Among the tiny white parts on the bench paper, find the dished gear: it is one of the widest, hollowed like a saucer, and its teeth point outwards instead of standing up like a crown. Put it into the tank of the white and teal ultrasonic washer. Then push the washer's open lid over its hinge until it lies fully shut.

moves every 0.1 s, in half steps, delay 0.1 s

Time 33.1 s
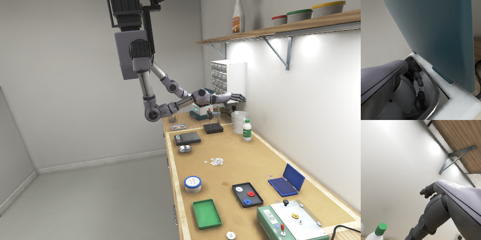C520 R577591543570571495569431478096t515488623i526605624m505606625r484606622l460602603e449583524 L539644698499599514518514403003t515467609i522442610m505455564r488458557l472461552e475568639

Lt500502500i500499500
Lt500503500i500496500m500501502r500501502l500501502
Lt501506500i501493500m500501505r500501505l500501504
Lt500509501i501491500m500501507r500501505l500501505
Lt500510500i501490500m500500506r500501505l500501504
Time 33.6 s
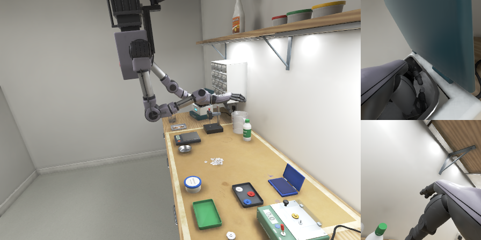C520 R577591543570571495569431478096t515488623i526605624m505606625r484606622l460602603e449583524 L539644698499599514518514403010t515472609i522437610m505456568r488459560l473462555e474568639

Lt500510501i501489500m500500505r500501504l500501503
Lt500511502i501489502r500501503
Lt501510506i501489507m500500502l500500501
Lt500511511i501490511r500500501
Lt500513514i501489513
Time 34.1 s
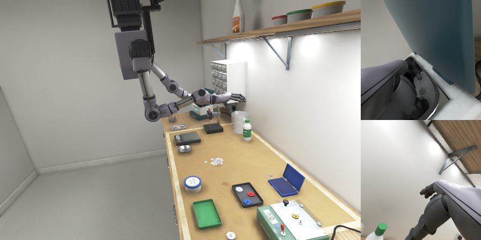C520 R577590543570571495569431478096t515488623i526605624m505606625r484606622l460602603e449583524 L539644699499599514518514403033t515486612i524419615m505457574r489460565l473462559e474568639

Lt501518511
Lt504519506i501491504
Lt507519501
Lt507519498
Lt507519497i501495499
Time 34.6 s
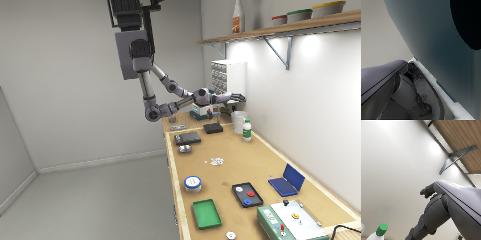C520 R578591544570571495569431478096t515488623i526605624m505606625r484606622l460602603e449582524 L540640700500599513518512402044t514492626i525408626m505457574r489460566l473462559e474568640

Lt506519497i501495499
Lt505517497
Lt503515497i500494499
hold
Lt501508499i501494499
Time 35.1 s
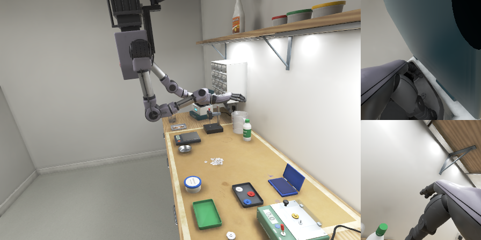C520 R578591544570571495569431478096t515488623i526605624m505606625r484606622l460602603e449583524 L540641700500599511518511402059t519506623i525407626m505457574r489460566l473462559e473568640

Lt500504500i501494499
Lt499500500i501494499
Lt499497500i501494499
Lt498495501
Lt498494501
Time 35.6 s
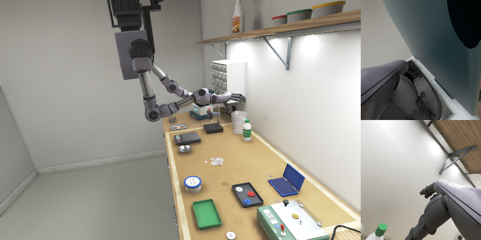C520 R578590544570571495569431478096t515488623i526605624m505606625r484606622l460602603e449583524 L541641699500599510519510402064t518510622i525404626m505457574r489460566l473462559e474568640

L486524494t498493501
L486522494t497493501
L485510495t497493501
L483494497t497493501
L487470498t497493501i500501500
L497448500t499497501i500504501
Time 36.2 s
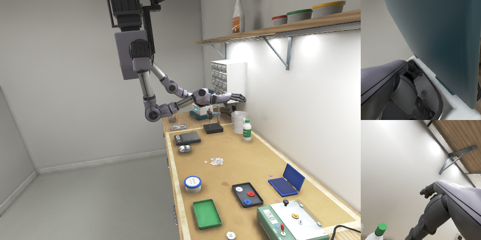C520 R577591543570571495569431478096t515488623i526605624m505606625r484606622l460602603e449583524 L539640698499599511519511402060t515503624i525401625m505457574r489460566l473462559e472569639

L500436500t501501501
L497436500
L496434499t501502500i500501500
L497438500
L497460500
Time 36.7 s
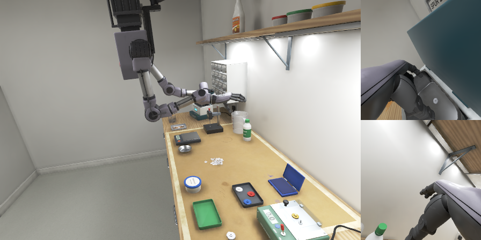C520 R577590543570571495569431478096t515488623i526605624m505606625r484606622l460602603e449583524 L539626698499599514518514403057t515502625i525404626m505457574r489460566l473462559e467572638

hold
hold
hold
L508470509495496489500
L514438517489490474500
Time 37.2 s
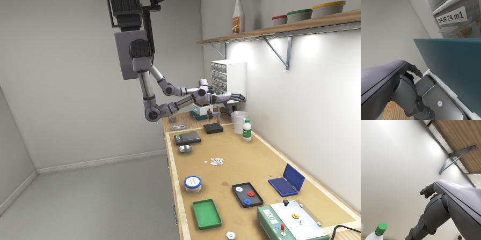C520 R577590543570571495569431478096t515488623i526605624m505606625r484606622l460602603e449583524 L538619698499599514518514403057t515502625i525405626m505457574r489460566l473462559e467573638

L517422523486488469500
L514426520484488469500
L514426520484488469500
L515426522485488470500
L515432519485488470500
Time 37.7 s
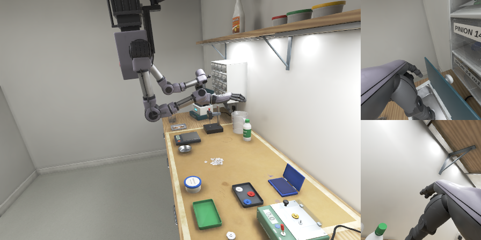C520 R577590543570571495569431478096t515488623i526605624m505606625r484606622l460602603e449583524 L543600703524597503529495404057t515502625i525405626m505457574r489460566l473462559e465572647

L519440520485490470500
L536460526482496476500
L555482531481504483500
L548510524483508488500
L525532512490506493500
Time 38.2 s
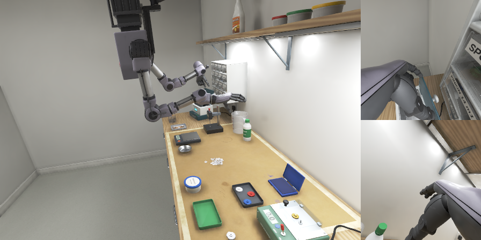C520 R577591543570571495569431478096t515488623i526605624m505606625r484606622l460602603e449583524 L551587708545589491532475409057t515502625i525405626m505457574r489460566l473462559e468566658

L500542500499498496500
L483538491506492497500
L468528484513488502500
L455520477520484506500
L448520472524484508500
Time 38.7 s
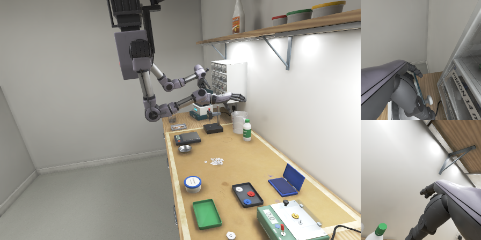C520 R577590543570571495569431478096t515488623i526605624m505606625r484606622l460602603e449583524 L552595709550586491532472410057t515502625i525405626m505457574r489460566l473462559e465568656

L445524472527488508500
L441528473525492506500
L438534473520494503500
L441540476511496497500
L447546479506498494500
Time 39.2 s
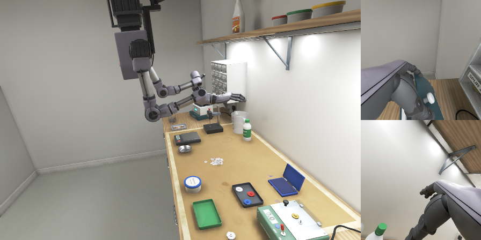C520 R577591543570571495569431478096t515488623i526605624m505606625r484606622l460602603e449583524 L537602702545588515543494410057t515502625i525405626m505457574r489460566l473462559e452577644

L452550482503500494500
L461554485501500496500
L470552490501500496500
L479550493501500496500
L485546493501500496500
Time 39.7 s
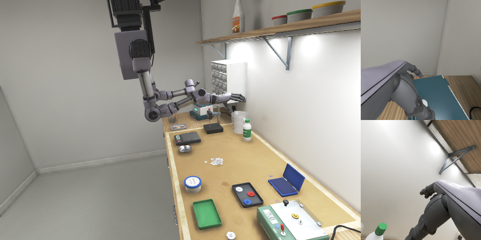C520 R577591543570571495569431478096t515488623i526605624m505606625r484606622l460602603e449583524 L525615698549585518543495410057t515502625i525405626m505457574r489460566l473462559e436582639

L489540494501500496500
L493536498
L497526500
L499522499
hold
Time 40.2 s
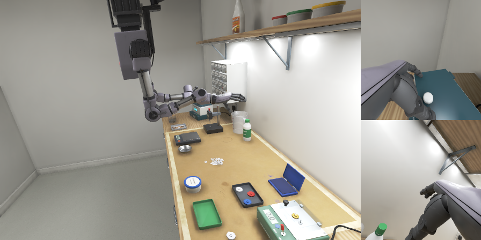C520 R577590543570571495569431478096t515488623i526605624m505606625r484606622l460602603e449582524 L523623697552583520543495410058t516504624i525405626m505457574r489460566l473462559e432582637

Lt498498500
hold
L497514497t497499500i500498500
L496488499t497503500i500494500
L492458497t497508499i501490499
L487430498500502500500t499509498
L480428497501506499500t501505499
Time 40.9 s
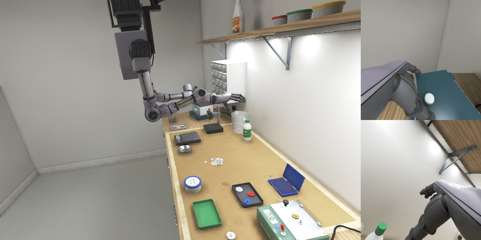C520 R577591543570571495569431478096t515488623i526605624m505606625r484606622l460602603e449583524 L522620697551584519543495410065t514507624i526398625m505457574r489460566l473462559e431582637

L472444494506514500500
L469458494513524502500i500501500
L466472494514528500500
L462474492516528499500
L458474494516530499500
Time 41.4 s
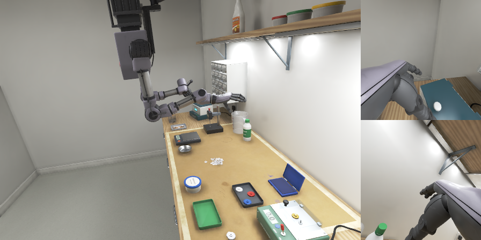C520 R577590543570571495569431478096t515488623i526605624m505606625r484606622l460602603e449583524 L515606695554583517528502404071t515512623i526396625m505457574r489460566l473462559e419581640

L462478492513528499500
L477486497508518500500
hold
L501500499
hold
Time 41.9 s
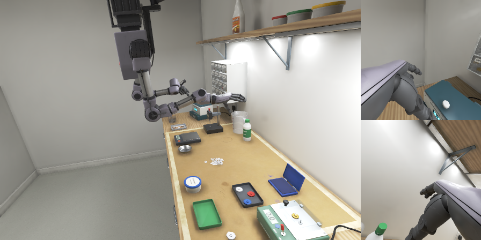C520 R577591543570571495569431478096t515488623i526605624m505606625r484606622l460602603e449583524 L507601694557581514509511401072t515512623i526395624m505457574r489460566l473462559e403577644

hold
hold
hold
hold
hold
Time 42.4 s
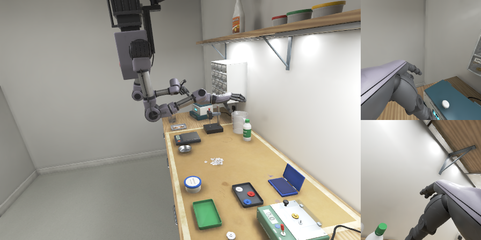C520 R577590543570571495569431478096t515488623i526605624m505606625r484606622l460602603e449583524 L507601694557581515509511401072t515512623i526395624m505457574r489460566l473462559e403577644

hold
hold
hold
hold
hold
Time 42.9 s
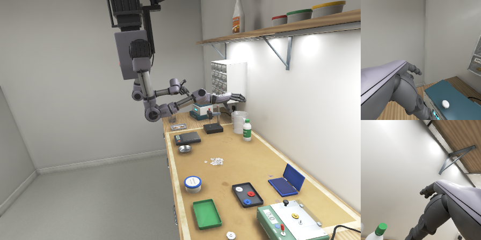C520 R577591543570571495569431478096t515488623i526605624m505606625r484606622l460602603e449583524 L507601694557581515509511401072t515512623i526395624m505457574r489460566l473462559e403577644

done
